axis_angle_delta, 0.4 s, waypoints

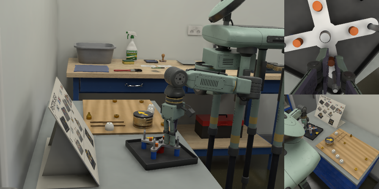R 523 447 920, 0 0 -100, -72 -69 0, 9. Base. Camera 874 1636 1415, -18 -95 -25, -98 18 5

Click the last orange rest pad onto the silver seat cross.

position: 0.0 0.0 0.5; rotation: 0.74 -0.65 -0.17 0.1; gripper: 0.0
base: 0.0 0.0 0.0
